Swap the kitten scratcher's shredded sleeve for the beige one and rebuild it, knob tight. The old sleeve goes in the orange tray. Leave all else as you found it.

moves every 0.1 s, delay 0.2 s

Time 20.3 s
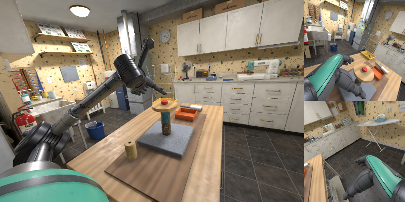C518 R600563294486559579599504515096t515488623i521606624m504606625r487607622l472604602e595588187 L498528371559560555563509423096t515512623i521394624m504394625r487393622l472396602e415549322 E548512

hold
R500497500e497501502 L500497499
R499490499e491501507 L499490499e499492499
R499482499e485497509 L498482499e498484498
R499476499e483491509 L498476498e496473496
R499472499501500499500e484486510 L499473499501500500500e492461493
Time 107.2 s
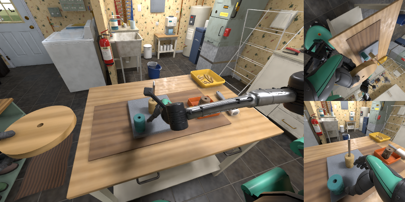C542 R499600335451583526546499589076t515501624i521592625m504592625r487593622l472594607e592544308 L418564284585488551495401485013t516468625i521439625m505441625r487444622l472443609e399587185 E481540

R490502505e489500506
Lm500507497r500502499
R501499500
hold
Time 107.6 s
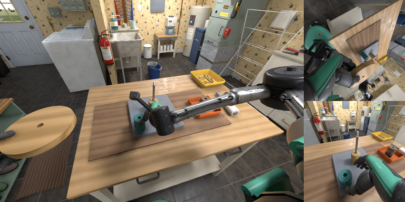C542 R492601335451584525545500589076t515501624i521592625m504592625r487593622l472594607e586544311 L418564284585488551495401485013t516468625i521439625m504441625r488444621l472443609e400587185 E481540

hold
hold
R495510502t500502500i500497500m500497500r500498500l500498501
R490519505t500505500i500495500m500495500r500496500l500496502
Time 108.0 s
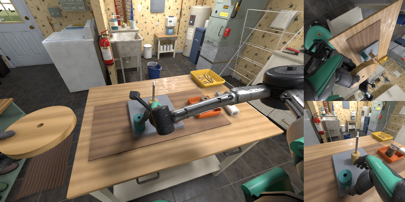C542 R492601335451584525545500589076t515501624i521592625m504592625r487593622l472594607e586544311 L418564284585488551495401485013t516468625i521439625m504441625r488444621l472443609e399587185 E481540

R487523506r500496500l500496501
R488523506t500504500i500495500m500495500r500496500l500496501
R489521505t500504500i500495500m500495500r500495500l500494500
R491516505t500504500i500495500m500495500l500494500e487506504
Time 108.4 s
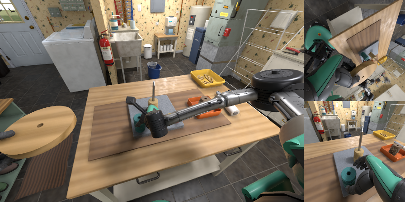C542 R487610337451584525545500589066t515506624i521587625m504587625r487589622l472589609e580549313 L418564284585488551495401485013t516468625i521439625m504441625r488444621l472443609e400587185 E481540

R495509503t500504500i500495500m500495500r500495500l500495500
Rt500504500i500495500m500495500r500495500l500495500
Rt500504500i500495500m500495500r500495500l500495500
Rt500504500i500495500m500495500r500495500l500495500
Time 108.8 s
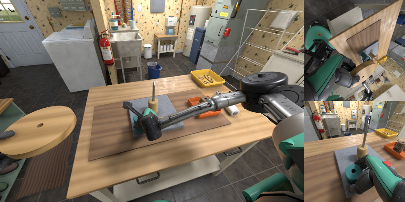C542 R485615339451584525545500589054t515511624i521580625m504580626r487582622l472580609e577551314 L418564284585488551495401485013t516468625i521439625m504441625r488444621l472443609e399587185 E481540

Rt500499500i500499500m500499500r500495500l500495500
Rt500506500i500498500m500499500r500494500l500498500
Rt501514499i500495499m500497499l500499500
Rt501519498i500492499m500495499
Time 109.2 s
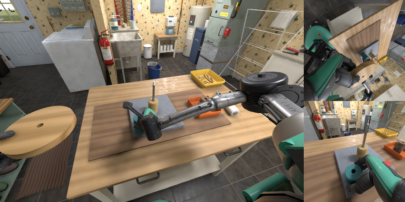C542 R485615339451584525545500589051t515512625i521578626m504579626r487575622l472576609e577551314 L418564284585488551495401485013t516468625i521439625m504441625r488444621l472443609e399587185 E481540

Rt501516498i500491499
Rt501517497i500489498m501492498r500497500l500497500
R500498500i499488498m501491498
R500488500t501516497r500497500
R500474500
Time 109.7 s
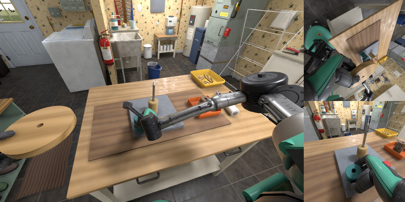C542 R485615339451584525545500589047t515516624i521577625m504578625r487572622l472574609e577551314 L418564284585488551495401485013t516468625i521439625m504441625r488444621l472443609e399587185 E481540

R501461500e506482500
R501451501e507477500
R503447506e511477498
R506448511e513477496
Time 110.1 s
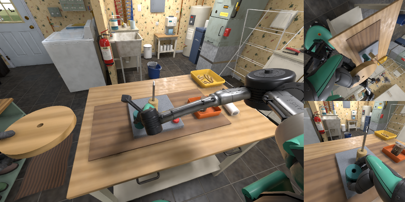C542 R485602339451584525545500589046t515516624i521576625m504577625r487571622l472573609e580544314 L418564284585488551495401485013t516468625i521439625m504441625r488444621l472443609e400587185 E481540

R509449517e514477494
R511450520e516478492
R513451522
R514452523
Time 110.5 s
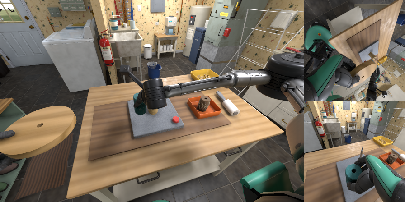C542 R488580344451584525545500589045t515516624i521576625m504577625r487571622l472573609e586534312 L418564284585488551495401485013t516468625i521439625m504441625r488444621l472443609e400586185 E481540

R515458525
R516464529
R517477531
R518489532
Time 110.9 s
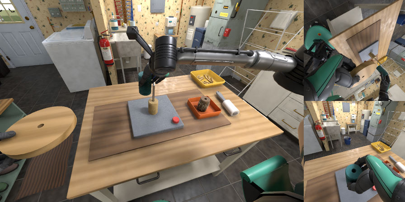C542 R494561355451584525545500589045t515516624i521576625m504577625r487571622l472573609e591530308 L418565284585488551495401485013t516468625i521439625m504441625r488444621l472443609e400587185 E481540

R516496527
R513499520
R507500511
hold
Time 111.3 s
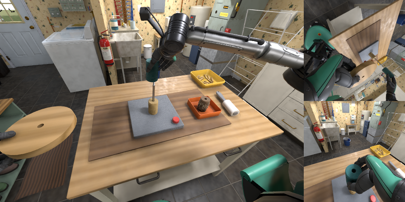C542 R501556368451584524545500589045t515516624i521576625m504577625r487571622l472573609e594530306 L418565284585488551495401485013t516468625i521439625m504441625r488444621l472443609e400587185 E481540

hold
hold
hold
R500506499e501499500 Lt498479493m500508497r500501500
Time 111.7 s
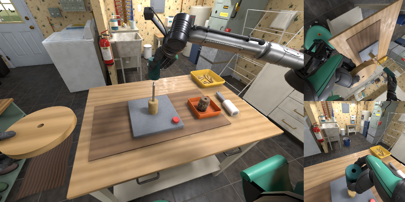C542 R502556370451584525545500589045t515516624i521576625m504577625r487571622l472573609e594530306 L418565284585488551495401485013t516468625i521439625m504441625r488444621l472443609e400587185 E481540

R500513499e501501500
R501516499e501503499
R501518499
R500517499
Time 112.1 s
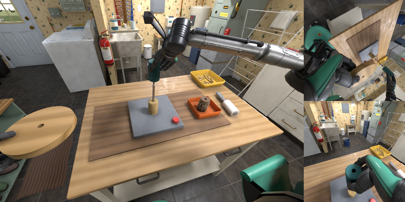C542 R502561369451584525545500589045t515516624i521576625m504577625r487571622l472573609e594531306 L418565284585488551495401485013t515468625i521439625m503441625r487443622l472443609e400587185 E481540

R500520499
R500525500
R499530500t500517498i500490499m500493499r500497499
R499535499
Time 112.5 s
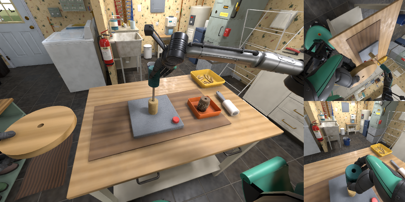C542 R502569369451584525545499589045t515516624i521576625m504577625r487571622l472573609e595534306 L418564284585488551495401485013t515468625i521439625m503441625r487443622l472443609e399587185 E481540

R500538499e499510501
R500534499e499508501
R500526499
R500519499
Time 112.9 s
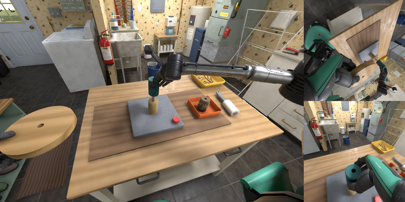C542 R502584369451584525545500589045t515516624i521576625m504577626r487570622l472573609e594538306 L418564284585488551495401485013t515468625i521439625m503441625r487443622l472443609e399587185 E481540

R500513499t500513498i500493499m500495499r500499500
R500507499t500504500i500497500m500498500
Rt500499500i500501500m500501500r500501500l500501500
Rt500499500i500501500m500501500r500501500l500502500
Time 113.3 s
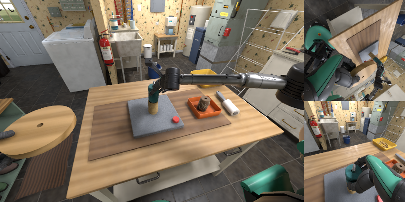C542 R502592369451584525545500589046t515515625i521576626m504577626r487570622l472573609e594541307 L418564284585488551495401485013t515468625i521439625m503441625r487443622l472443609e399586185 E481540

Rt500499500i500502500m500502500r500502500l500503500
Rt500498500i500502500m500502500r500503500l500503500
Rt500495500i500505500m500505500r500507500l500507500
Rt501491500i500510500m500511499r500516500l501513500
Rt501489500i500512500m500512499r500518500l501514499
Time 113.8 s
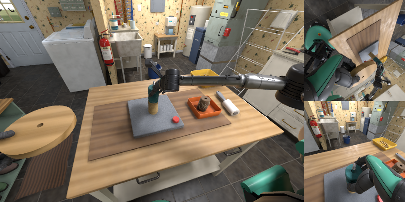C542 R502592369451584525545500589057t514510625i521582626m504582626r487577622l472580609e594541307 L418564284585488551495401485013t515468625i521439625m503441625r487443622l472443609e399586185 E481540

hold
Rt500496500m500503500
R502499499l499503499 L501500501
R510495495l499503499 L508500508
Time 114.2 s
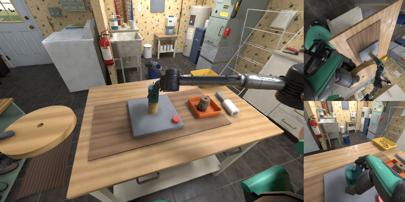C542 R502592369451584525545500589076t515501625i521592626m504593625r487592622l473591608e594541307 L418564284585488551495401485013t515468625i521439625m503441625r487443622l472443609e399587185 E481540

R520489489 L516500517
R532486483499498498500t500501500 L526501526501500500500
R539486480499495496500i500499500m500497500r500498500l500493502 L533502533
R534493481499491492500t500507500i500497500m500495500r500496500 L536501536
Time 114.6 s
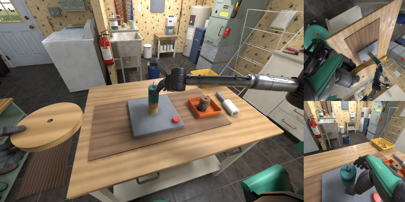C542 R512587364453585524543499590076t515501625i521592626m504592625r487593622l472594607e602539300 L426565293586488550495401484013t515468625i521439625m503441625r487443622l472443609e397586189 E481540

R525503485498487489500t500503500i500497500m500495500 L536501537501499500500
R516509489498485488500t500503500i500497500m500495500r500496500 L535502539e494501537
R512511491498485487500t500503500i500497500m500496500r500496500 L535503539501500500500e500505542
R510512492498486487500i500497500 L536502539501500500500t500479492m501508496r500503499e505507545
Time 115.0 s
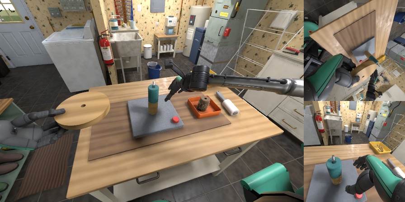C542 R523589357463592514525495597067t515505625i521589626m504586625r487588622l472587609e611538290 L441566310585487550495402483013t515468625i521439625m503441625r487443622l472443609e392584203 E481540

R510513492498486488500t500503500i500496500 L537502538501499501500e510508546
R510514491498485488500i500499500m500499500 L538502538
R509514491498485487500t500507500i500497500m500498500 L538501538501499500500
R509515492498486487500t500499500i500501500m500500499 L537501538
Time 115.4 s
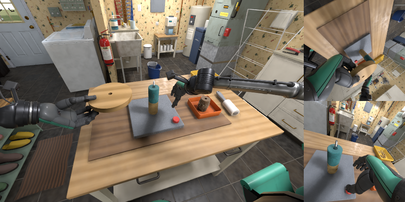C542 R528595353480598505502495600061t515509625i521585626m504584625r487585622l472587609e613539287 L457567327585487550496402482013t515468625i521439625m504441625r487444622l472443609e395587222 E481540

R509518493498486488500t500505500i500497500m500499500 L536502538501500500500
R507525495498487489500t500498500i500500499m500501500 L536502538501500500500
R505530498499489491500i500499500 L536502538
R503529501500494495500i500501500 L533502534501499500500
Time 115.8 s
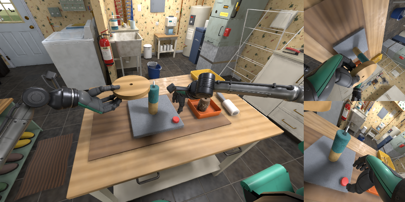C542 R532605351497600501481499598057t515511625i521584625m504584625r487585622l472587609e613539287 L472569343586487550496402481013t515468625i521439625m504441625r487444622l472443609e405589241 E481540

R500523502 L529503529
R499512502500500500500 L525505525
L522506523
R500500499 L518505519
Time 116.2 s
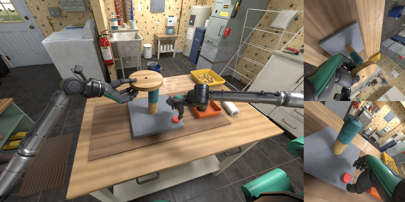C542 R532613352500600500478500598059t515510625i521584625m504584625r487585622l472587609e611541289 L484571356585486550496402481013t515468625i521439625m504441625r487444622l472443609e415587253 E481540

L515504514
L509502508
hold
L500499500501500500500
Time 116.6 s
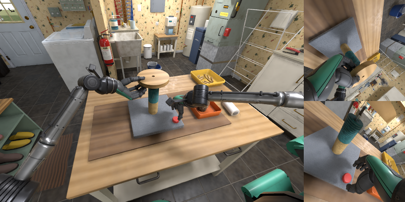C542 R532613351500600500478500598059t515510625i521584625m504584625r487585622l472587609e611541289 L489573362585487551496402481013t515468625i521439625m504441625r487444622l472443609e420586258 E481540

hold
L500499499500500500500
hold
hold
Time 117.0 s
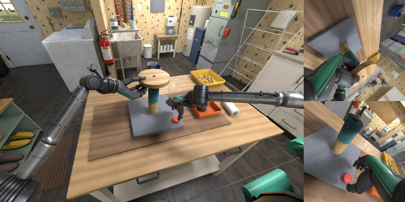C542 R532613352500600500478500598059t515510625i521584625m504584625r487585622l472587609e611541289 L489573362585487551496402480013t515468625i521439625m504441625r487444622l472443609e421586258 E481540

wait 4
L499498500
hold
L500499499
hold
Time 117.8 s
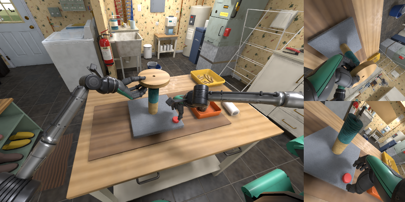C542 R532613352500600500478500598059t515510625i521584625m504584625r487585622l472587609e611541289 L489572362585487551496402480013t515468625i521439625m504441625r487444622l472443609e420586258 E481540

R500501500t500501500i500497500m500497500r500497500l500498500 L500501499
R500508499t500504500i500495500m500495500r500495500l500496500e498498503 L500505500
R501516498m500496500l500496500 L500509500
R500519499r500497500 L500512500
